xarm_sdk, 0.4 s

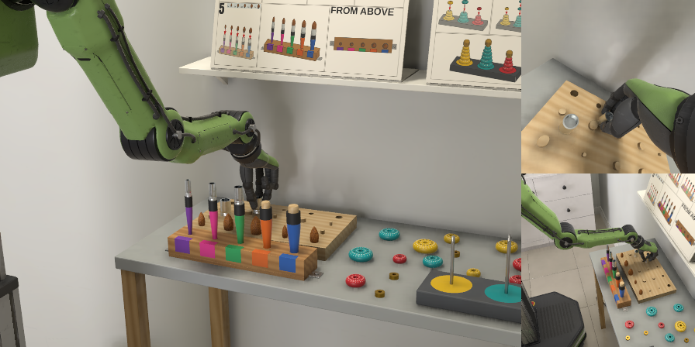R 626 -197 56, 0 0 -100, 99 -11 0, 13, tips 14 33 124, 24 61 126, 7 61 125, -10 40 63. Base. Camera -969 -985 707, 85 42 -31, 43 -90 -3
arm.set_servo_cartesian([626.3, -197.1, 56.0, -179.9, -0.2, 83.9])
arm.set_gripper_position(114)
arm.move_thumb(14.5, 32.9, 123.9)
arm.move_index(23.6, 60.8, 125.5)
arm.move_middle(6.5, 60.7, 125.0)
arm.move_ring(-9.8, 40.1, 62.5)
base.move(0.0, 0.0, 0.0)

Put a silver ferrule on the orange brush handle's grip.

arm.set_servo_cartesian([611.0, -211.9, 100.4, -180.0, 0.0, 81.3])
arm.set_gripper_position(4)
arm.move_thumb(17.4, 51.0, 117.9)
arm.move_index(22.6, 50.8, 122.5)
arm.move_middle(5.5, 52.7, 122.0)
arm.move_ring(-9.8, 40.2, 58.3)
